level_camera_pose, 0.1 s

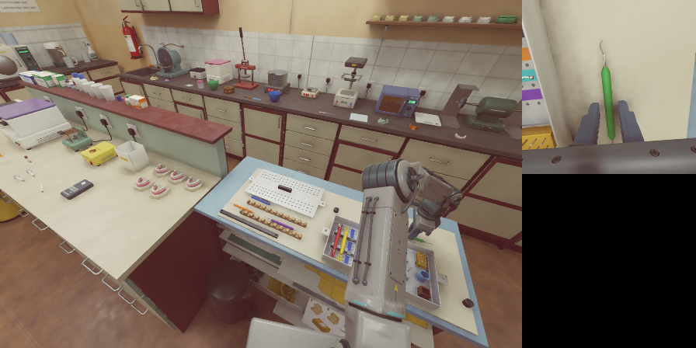R 593 695 462, 0 100 0, 49 0 87, 23. Base. Camera 725, 0 64 77, 100 0 0
R648674366500600500549500587023 B500500500

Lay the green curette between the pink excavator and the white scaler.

R648676366
